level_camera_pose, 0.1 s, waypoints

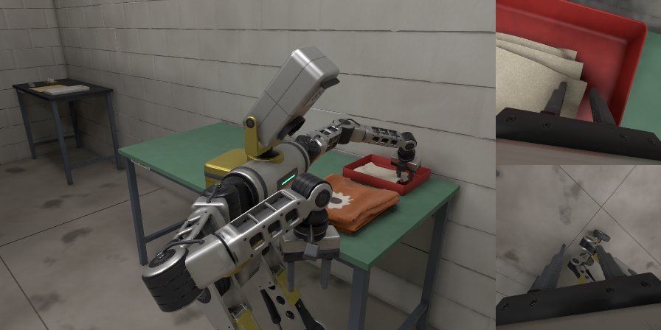R 111 519 647, 0 100 0, -99 0 -11, 59. L 672 678 1541, 20 92 35, 72 10 -68, 40. Base. Camera 1506, -1 36 93, 100 2 0
R528630412500600500401500489059 L668670635520592535572510432040 B500500500

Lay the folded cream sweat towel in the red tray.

R528629412500600500401500488059 L667670636515591539574516434020
